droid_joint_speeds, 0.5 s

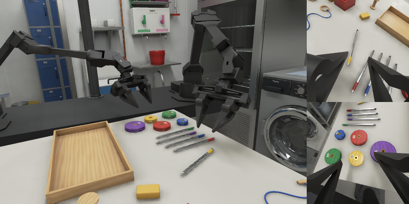R joints 78 45 56 -38 57 -115, 297 126 67, 59 29 -75, 46 -89 2, 66. L joints 16 30 83 46 45 106, 577 210 69, 29 -62 -73, -89 -45 3, 41. Camera 1004 -85 294, -90 32 -29, 35 94 -5

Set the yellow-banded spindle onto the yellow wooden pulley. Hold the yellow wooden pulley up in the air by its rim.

[0.00, 0.02, -0.01, -0.03, 0.00, 0.00, 0.00, 0.00, 0.02, -0.01, -0.01, 0.00, 0.01, 0.54]
